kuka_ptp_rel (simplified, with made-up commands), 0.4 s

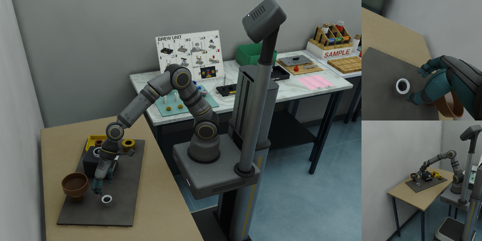R joints 26 23 35 106 20 26 -53, 520 113 100, 0 0 -100, 75 66 0, 49, tips 13 8 105, 20 70 105, 5 70 105. Torso joints 509. Base. Camera 590 1037 1063, -30 -75 -59, -94 35 3

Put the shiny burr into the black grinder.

PTP_REL {A1 -0.52, A2 2.24, A3 -0.21, A4 0.55, A5 -0.30, A6 -2.55, A7 -0.77}
GRIP(49.2)
